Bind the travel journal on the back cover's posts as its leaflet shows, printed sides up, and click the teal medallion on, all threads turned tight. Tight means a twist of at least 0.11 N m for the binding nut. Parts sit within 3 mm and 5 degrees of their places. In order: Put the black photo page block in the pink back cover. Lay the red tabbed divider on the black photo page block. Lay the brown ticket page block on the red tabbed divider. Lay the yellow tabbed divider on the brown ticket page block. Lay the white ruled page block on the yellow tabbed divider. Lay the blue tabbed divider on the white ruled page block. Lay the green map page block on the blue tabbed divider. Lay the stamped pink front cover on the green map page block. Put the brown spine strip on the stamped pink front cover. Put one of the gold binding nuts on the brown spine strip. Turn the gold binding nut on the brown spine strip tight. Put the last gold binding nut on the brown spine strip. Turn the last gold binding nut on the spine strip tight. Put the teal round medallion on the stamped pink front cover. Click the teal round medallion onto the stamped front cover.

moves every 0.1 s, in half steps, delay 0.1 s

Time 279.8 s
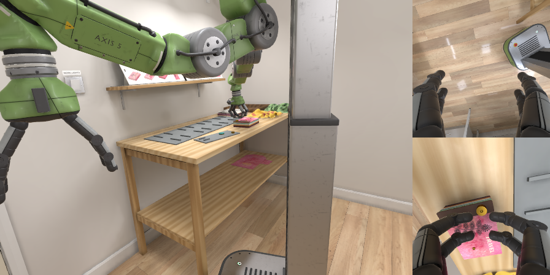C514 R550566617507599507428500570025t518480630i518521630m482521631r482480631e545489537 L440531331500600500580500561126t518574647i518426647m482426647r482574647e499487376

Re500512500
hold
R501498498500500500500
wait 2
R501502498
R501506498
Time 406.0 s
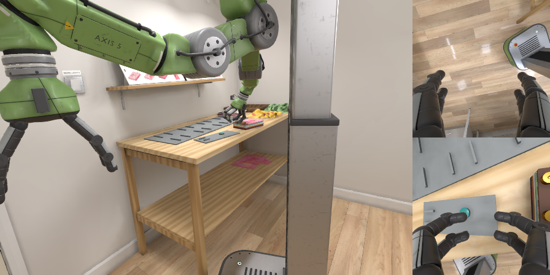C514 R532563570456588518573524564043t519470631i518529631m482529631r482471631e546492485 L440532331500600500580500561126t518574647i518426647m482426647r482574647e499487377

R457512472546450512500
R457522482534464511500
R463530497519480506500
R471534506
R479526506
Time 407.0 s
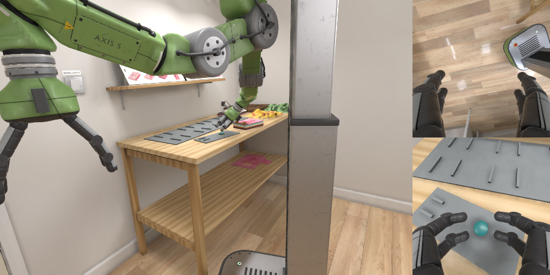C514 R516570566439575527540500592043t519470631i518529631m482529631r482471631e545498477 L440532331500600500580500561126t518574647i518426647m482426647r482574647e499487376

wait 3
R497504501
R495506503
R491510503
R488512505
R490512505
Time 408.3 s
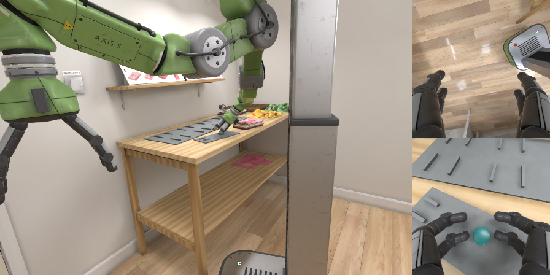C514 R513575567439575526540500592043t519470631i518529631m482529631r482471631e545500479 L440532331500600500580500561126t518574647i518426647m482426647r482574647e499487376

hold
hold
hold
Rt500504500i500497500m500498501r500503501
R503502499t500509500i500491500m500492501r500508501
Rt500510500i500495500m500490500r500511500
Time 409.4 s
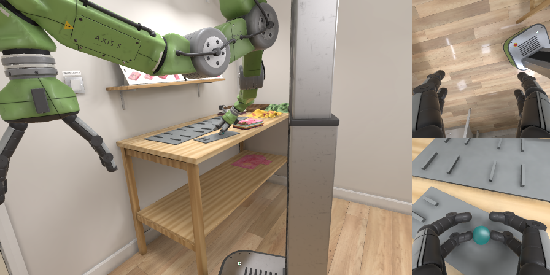C514 R513575567439575527540500592026t519478631i518520631m482522631r482477631e545500479 L440532331500600500580500561126t518574647i518426647m482426647r482574647e499487376

Rt500500499i500497498m500495499r500505499
Rt500502498i500494497m500492498r500508498
hold
R500502500
hold
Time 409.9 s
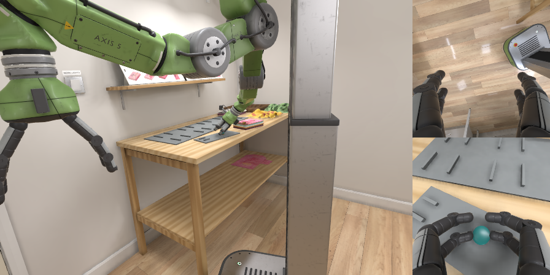C514 R513575567439575527540500592017t519481629i518513628m482522630r482478630e545500479 L440532331500600500580500561126t518574647i518426647m482426647r482574647e499487376

R500500500
R500498500
R503492499
R504486499
R504478499
R506470500
R520452498
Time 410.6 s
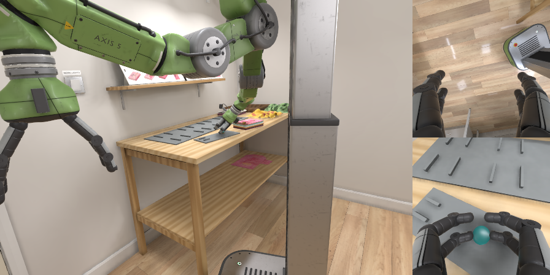C514 R513573567439575527540500592015t519481629i518513628m482521631r482478630e545499478 L439532331500600500580500561126t518574647i518426647m482426647r482574647e499487376

R534438504500502500500
R553456519498512499500m500493497
R569480534499526497500
R582494547497532497500
R587498550497532497500
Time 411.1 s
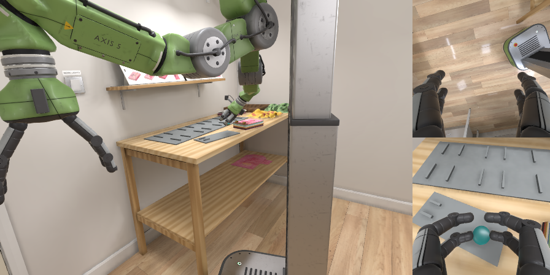C514 R524562570443575532549500587015t519481629i518513628m482521630r482478630e544496478 L440532331500600500580500561126t518574647i518426647m482426647r482574647e499487376

R590498554497532495500
R591498552497534495500
R589498551499534497500
R589500551503534499500
R591498552504534499500
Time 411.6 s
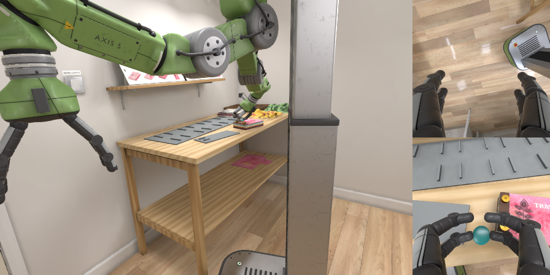C514 R548562584456577545572501569015t519481629i518513628m482521630r482478630e547497487 L440532331500600500580500561126t518574647i518426647m482426647r482574647e499487376

R589498551504534501500
R584500552504534501500
R579500550504534501500
R558506548504526499500
R535512549503518499500
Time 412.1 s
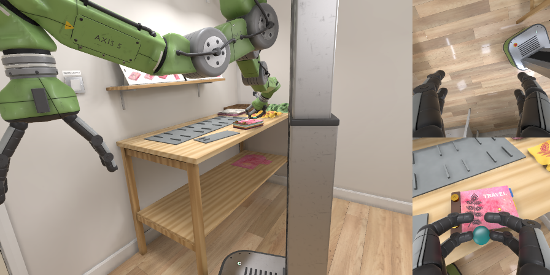C514 R571561598470575559590501544015t519481629i518513628m482521630r482478630e553498496 L440531331500600500580500561126t518574647i518426647m482426647r482574647e499487376

R513518546
R500518540
R495514528
R495506515
R496502505
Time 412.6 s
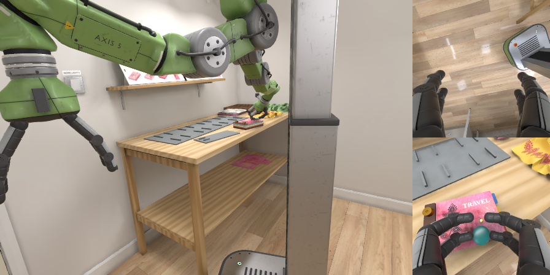C514 R575566610475575562593500537015t519481629i518513628m482521630r482478630e557498505 L440531331500600500580500561126t518574647i518426647m482426647r482574647e499487376

hold
hold
hold
hold
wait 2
R498500506
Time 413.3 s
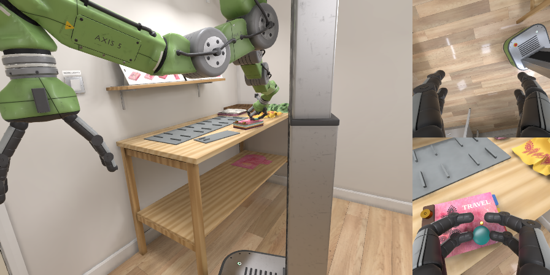C514 R575566610475575562593500537015t519481629i518513628m482521630r482478630e557498505 L440531331500600500580500561126t518574647i518426647m482426647r482574647e499487376

R496502513
R495502517
R493502521
R494502519
R496500513
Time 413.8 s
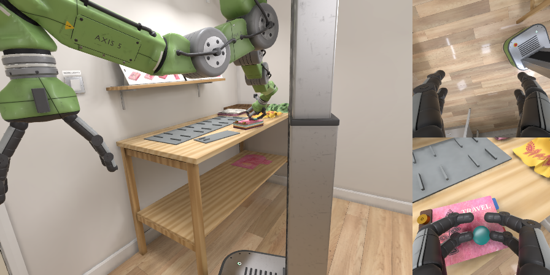C514 R574567614475575562593500537015t519481629i518513628m482521630r482478630e558498508 L440531331500600500580500561126t518574647i518426647m482426647r482574647e499487376

R498502506
R499502502
R501506498
R501506498
hold
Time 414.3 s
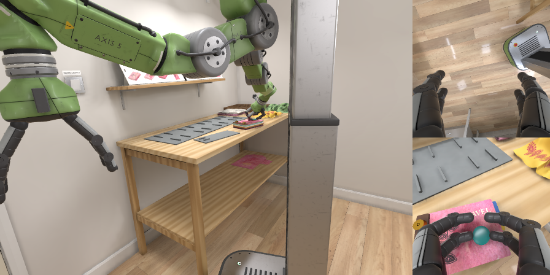C514 R573568616475575562593500537015t519481629i518513628m482521630r482478630e558498510 L440531331500600500580500561126t518574647i518426647m482426647r482574647e499487376

hold
Rt500499500i500501500m500494498r500506498
R500502500t500496501i500506501m500498499r500502499
Rt500494502i500511502m500503500r500497500
Rt500494501i500512502m500505500r500496500
Rt500496501r500496500
Rm500504501r500496501
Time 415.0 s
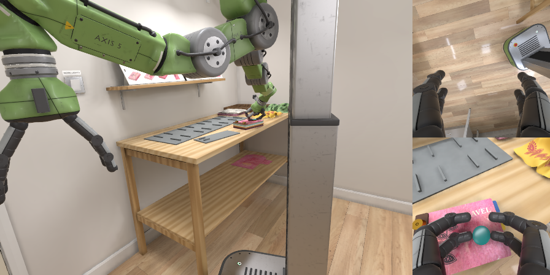C514 R573568616475575562593500537030t519476630i518521630m482523630r482476630e558498510 L440532331500600500580500561126t518574647i518426647m482426647r482574647e499487376

hold
Rm500503501r500497501
hold
Rm500502501
hold
R501498498
R500494500r500499501
R502490501
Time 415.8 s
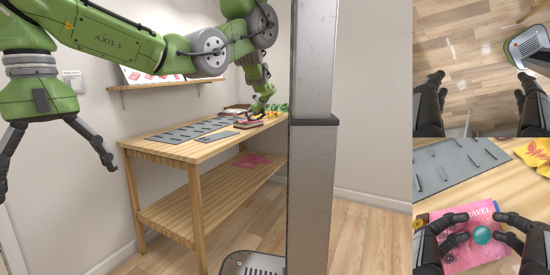C514 R573568616475575562593500537036t519474631i518526630m482527631r482473631e558498510 L440532331500600500580500561126t518574647i518426647m482426647r482574647e499487376

R502486501m500499500r500501500
R500486500
R500488500
Rr500501500
Re496518492
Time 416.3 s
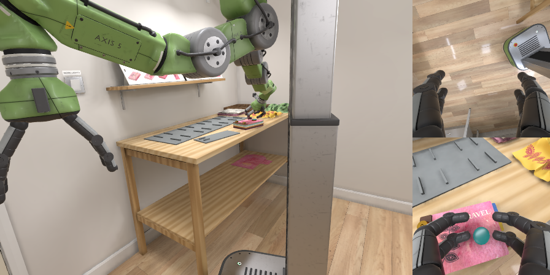C514 R573565616475575562593500537036t519474631i518526630m482527631r482473631e558497510 L440531331500600500580500561126t518574647i518426647m482426647r482574647e499487376

hold
hold
hold
Rt500505500i500495501m500494500r500506500
Rt500511500i500489501m500488500r500512500
Rt500503500i500497500m500496499r500503499
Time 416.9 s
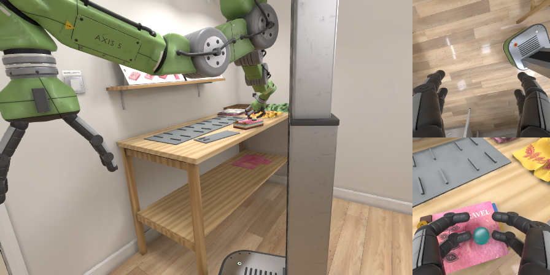C514 R573565616475575562593500537031t519476631i518524631m482524631r482476631e558499510 L440531331500600500580500561126t518574647i518426647m482426647r482574647e499487376

Rt500501499i500497498m500496498r500504498
Rt500497500i500497500m500497500r500503500
Rt500502500i500495500m500496500
Rt500504501m500496501r500504501
Rt500505500
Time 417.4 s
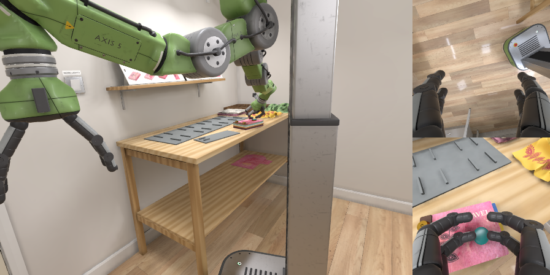C514 R573565616475575562593500537020t519480631i518516631m482516630r482484631e558499510 L440531331500600500580500561126t518574647i518426647m482426647r482574647e499487376

Rt500505500
Rt500501499i500496499m500497499r500504499
Rt500501500i500499500m500499500r500501500
Rt500501499i500498499m500497499r500502499
Rt500501500i500501500m500501500r500499500
hold
Ri500501501
hold
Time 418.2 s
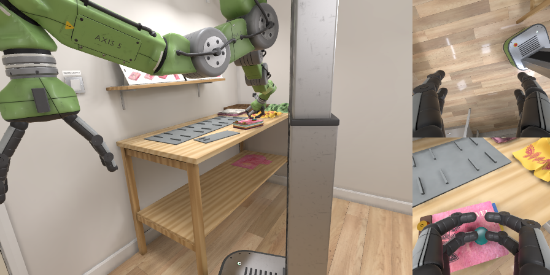C514 R573565616475575562593500537012t519486630i518514631m482514630r482486630e558499510 L440531331500600500580500561126t518574647i518426647m482426647r482574647e499487376

Rr500499500
R501500498
R501504498
R501508498
R502512501
R501518498
R501524498
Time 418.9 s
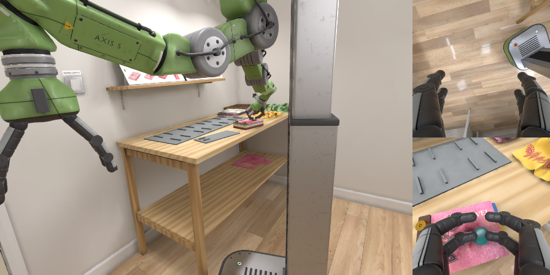C514 R573566616475574562593500537012t519486630i518514631m482514629r482485629e558499510 L440532330500600500580500561126t518574647i518426647m482426647r482574647e499487376

R499534497m500501502r500501502
R499540497
R499542496
R499544496497500501500m500502503
Rm500502504r500502504
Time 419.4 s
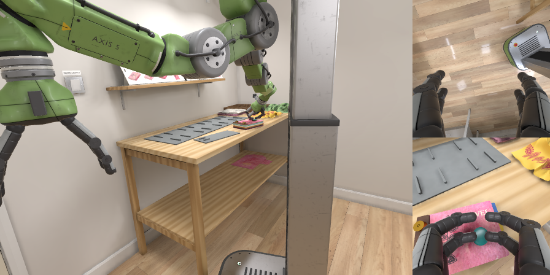C514 R573566616476574563593499537012t519486630i518514631m482513629r482484628e558499511 L439532330500600500579500561126t518574647i518426647m482426647r482574647e499487376

Rm500503504
R497544495r500503505
Rm500504505
R497536495t500494500i500507500m500512505r500496505
R497522495t500488502i500512500m500520505r500488506
R497512497t500487501i500513500m500524504r500483505
R499502497t500492500m500525503r500481505
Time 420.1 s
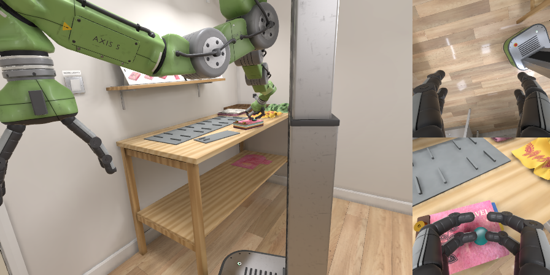C514 R573566616476575562593500536023t519480631i518519631m482515629r482485629e558499511 L439532330500600500580500561126t518574647i518426647m482426647r482574647e499487377

R497496495m500511500r500480505
R495494494m500497498r500482504
Rm500492498r500494500
Rm500493499r500505497
Rr500508497
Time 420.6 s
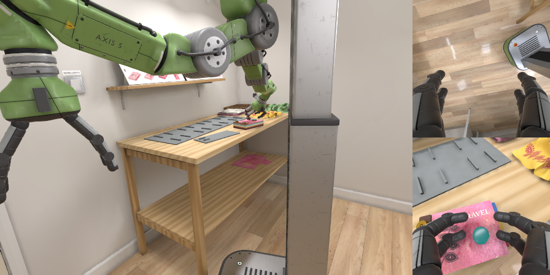C514 R573565616475575562593500537040t519472631i518528631m482532631r482464634e558499510 L440531331500600500580500561126t518574647i518426647m482426647r482574647e499487377

hold
R502500501r500503499
hold
hold
R502500501
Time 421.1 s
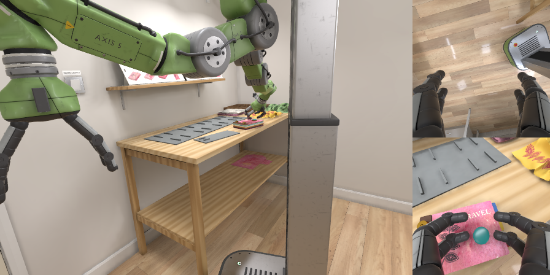C514 R573565616475575562593500537040t519472631i518528631m482529631r482471631e558499509 L440531331500600500580500561126t518574647i518426647m482426647r482574647e499487376

R502504501
R502508501
R503510499
R501510498
R501508498
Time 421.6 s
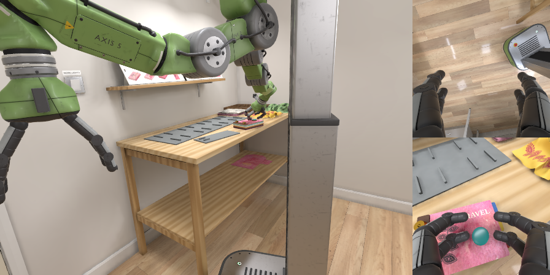C514 R573567616475574562593500537040t519472631i518528631m482529631r482471631e558499510 L440531331500600500580500561126t518574647i518426647m482426647r482574647e499487376

R500504500
hold
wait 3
R500502500
Re497510495
hold
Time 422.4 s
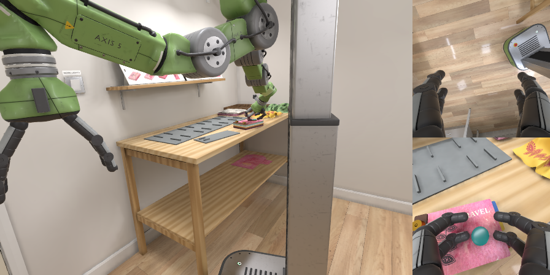C514 R573568616475574562593500537040t519472631i518528631m482528630r482472631e558499510 L440531331500600500580500561126t518574647i518426647m482426647r482574647e499487376

hold
Rt500502500i500497500m500497500r500503500
Rt500505500i500495500m500495500r500505500
Ri500495500
Ri500495500m500495500r500505500
Rt500502500i500496500m500495500r500499500
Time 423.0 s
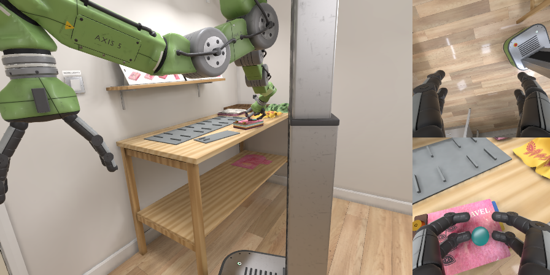C514 R573568616475575562593500537032t519476631i518524631m482525630r482475630e558500510 L440531331500600500580500561126t518574647i518426647m482426647r482574647e499487376

Rt500502500r500499500
Rt500503500
Rt500499499i500498499m500498499r500503499
Rt500500499i500496499m500497499r500506499
Ri500496498
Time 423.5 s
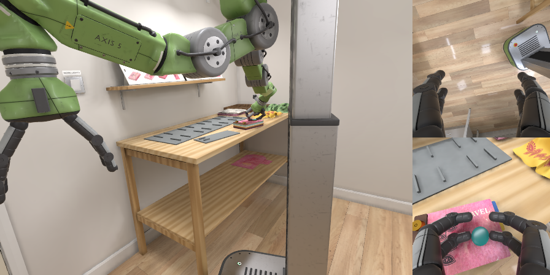C514 R573568616475575562593500537025t519479631i518520631m482521630r482475630e558500510 L440531331500600500580500561126t518574647i518426647m482426647r482574647e499487376

Rt500502500i500496499m500495499r500506499
Rt500501500
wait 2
R500498500t500501500i500505501m500499500r500504500
R500494500r500505500
R500492500
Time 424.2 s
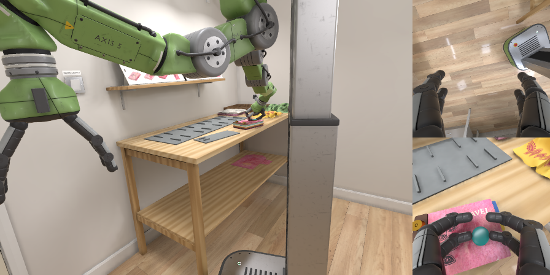C514 R573568616475575562593500537020t519479630i518516629m482520631r482476631e558500510 L440532331500600500580500561126t518574647i518426647m482426647r482574647e499487376

R500490500i500502501r500506500
R502492501r500506499
Rr500506498
hold
hold
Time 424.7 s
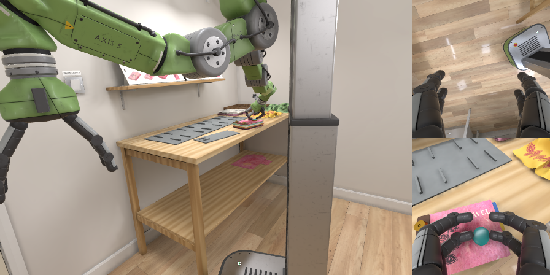C514 R573567616475575562593500537024t519480630i518520631m482521631r482479632e558500510 L440532331500600500580500561126t518574647i518426647m482426647r482574647e499487376

Rt500500501r500505498
hold
R503498499t500497500i500503500m500502499r500502497
R503494499t500491500i500509500m500508499r500495498
R503488497t500487502i500514503m500516503r500488501
R504480493t500486507i500515508m500516508r500481508
R504472487m500511508r500486509
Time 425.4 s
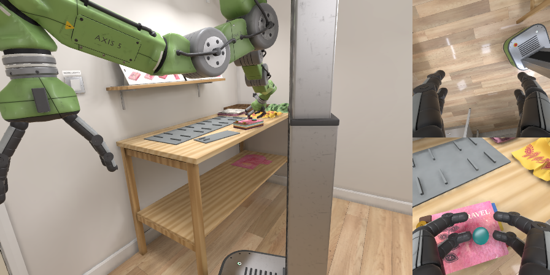C514 R573565616476574562593500537045t519470632i518530632m482531632r482472631e558499509 L440531331500600500580500561126t518574647i518426647m482426647r482574647e499487377

R511450472r500493506
R516430457
R517422453
R518428455
R515444465
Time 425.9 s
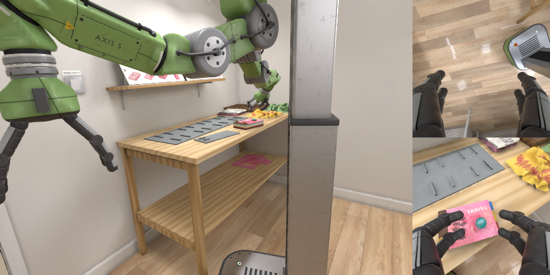C514 R577549607476574562593500536059t519463638i518538639m482538639r482462639e556496501 L440532331500600500580500561126t518574647i518426647m482426647r482574647e499487377

R510460474t500499501
R506478487
hold
hold
R500482500
